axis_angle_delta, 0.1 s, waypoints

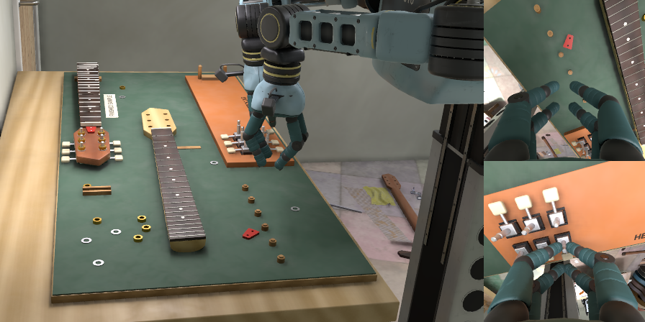R 337 -129 68, -18 -2 -98, -22 -97 6, 3, tips 19 -10 131, 19 9 131, -19 6 130, -19 -6 130. L 407 189 124, 0 0 -100, 88 -48 0, 14, tips 19 15 131, 19 -15 131, -19 -15 131, -19 15 131. Base. Camera 725 1205 574, -23 -89 -40, -97 22 7

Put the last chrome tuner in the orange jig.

right position: -0.2 0.1 -0.4; rotation: -0.06 -1.00 0.02 4.2; gripper: 0.0; thumb: 0.0 0.2 -0.1; index: 0.0 -0.6 -0.2; middle: 0.0 -0.4 -0.2; ring: 0.0 0.4 -0.2
left position: 0.0 -0.1 0.0; rotation: -0.60 0.77 0.21 0.5; gripper: 1.4; index: 0.0 0.0 0.0; middle: 0.0 0.0 0.0
base: 0.0 0.0 0.0
